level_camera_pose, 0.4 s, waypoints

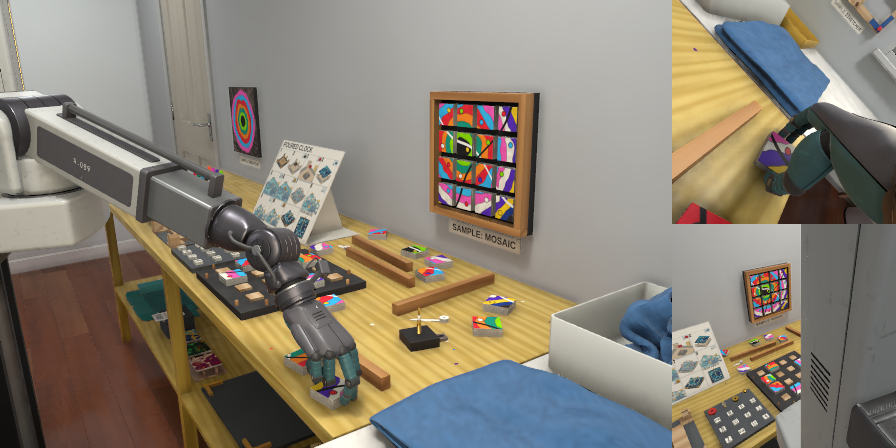R -22 469 779, 0 100 0, 68 0 -74, 51, tips 15 12 122, 23 78 123, 6 79 123, -8 31 78, -18 33 70. Base. Camera 1289, -1 26 96, 100 4 0
R495617445500600500568500426051t500500500i500500500m500500500r500500500l500500500 B500500500

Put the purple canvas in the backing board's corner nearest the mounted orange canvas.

R495617445500600500568500426034t500507500i500497500m500495500
